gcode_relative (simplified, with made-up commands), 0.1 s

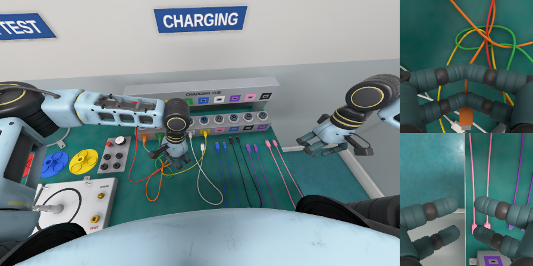R 269 -405 919, -20 0 -98, 0 100 0, 14, tips 19 -15 109, 19 15 109, -19 15 109, -19 -15 109. L 315 70 855, -16 19 -97, 77 63 0, 0, tips 19 4 108, 19 -5 110, -19 -6 110, -19 5 110. Base. Head -6 57. Camera 122 -9 1333, 53 -5 -84, -10 -100 0

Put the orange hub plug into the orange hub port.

T1 G91 G1 X0.0 Y0.0 Z0.0 A0.0 B0.0 C0.0 S14.2
T2 G91 G1 X8.3 Y4.3 Z7.7 A0.0 B-0.1 C3.7 S0.0
